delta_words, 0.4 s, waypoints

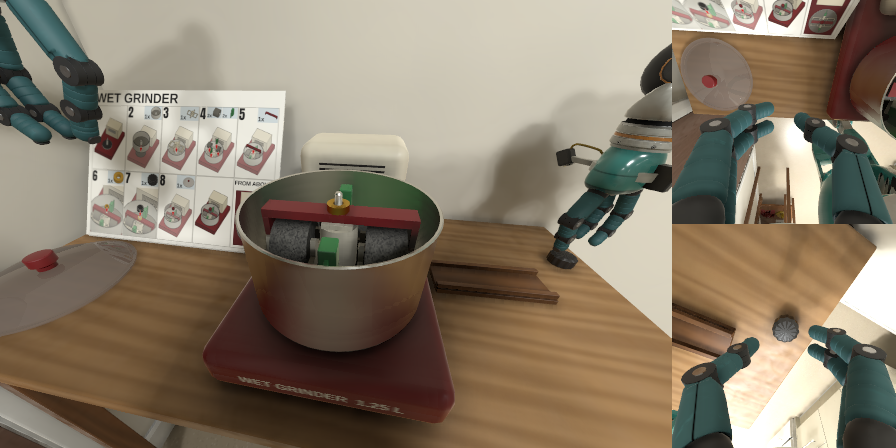R 402 218 305, 0 100 -1, 94 0 35, 54, tips 0 -37 145, 12 35 147, -12 35 146. L -257 32 230, 0 100 1, 99 1 -17, 22, tips 0 20 146, 12 -19 147, -12 -19 146. Base. Head -2 32. Camera 276, 0 53 85, 100 0 0

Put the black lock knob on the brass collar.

R down 10 tipaway 0 open 1t500500500i500500500m500500500 L right 0 close 1t500501500i500500500m500500500 B500500500
